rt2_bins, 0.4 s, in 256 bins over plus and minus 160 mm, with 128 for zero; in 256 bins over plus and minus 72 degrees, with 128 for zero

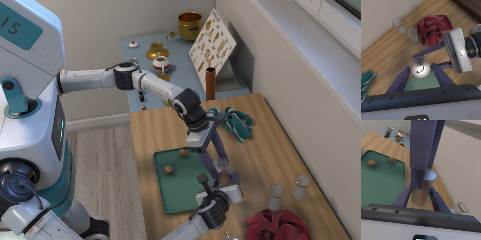R 634 -82 105, 39 81 -43, 90 -23 38, 57. L 609 -75 165, 34 -17 -92, -53 -85 -4, 75. Base. Camera 386 -878 1053, 10 76 -64, 98 -17 -4

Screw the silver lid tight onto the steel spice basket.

0 128 128 128 128 128 128 158 128 128 129 116 137 164 106 128 128 128
